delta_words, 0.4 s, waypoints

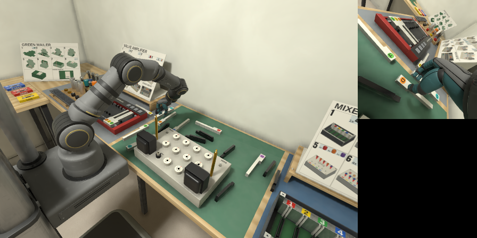R -67 538 848, 1 100 -1, -79 1 61, 21, tips 13 23 105, 18 56 106, 3 57 106. Base. Camera 610, 3 56 83, 100 -5 0

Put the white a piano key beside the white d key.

R right 98 down 9 near 33 tipaway 1 ccw 1 tipleft 1 open 1t500500500i500500500m500499500 B500500500
